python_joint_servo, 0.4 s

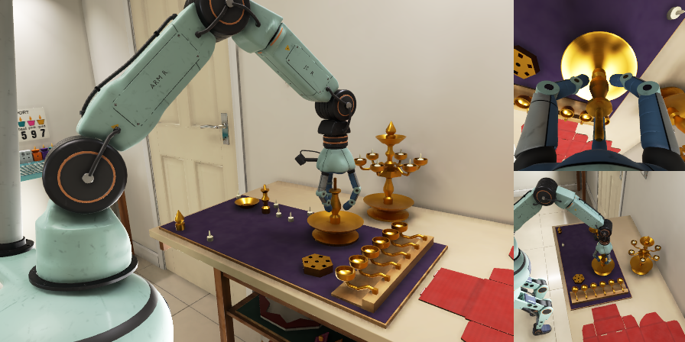R joints 22 32 91 5 49 -11, 486 -207 101, 0 0 -100, 97 -25 0, 36, tips 0 -26 147, 23 13 147, -23 13 147. Torso joints 245. Base. Camera -299 -571 418, 76 60 -25, 60 -79 -6
arm.servo_j([0.392, 0.552, 1.582, 0.082, 0.855, -0.193])
arm.gripper.move(0.036)
arm.move_thumb(0.000, -0.026, 0.147)
arm.move_index(0.023, 0.013, 0.147)
arm.move_middle(-0.023, 0.013, 0.147)
torso.move(0.245)
base.move(0.000, 0.000, 0.000)

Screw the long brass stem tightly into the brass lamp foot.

arm.servo_j([0.390, 0.554, 1.578, 0.076, 0.861, -1.147])
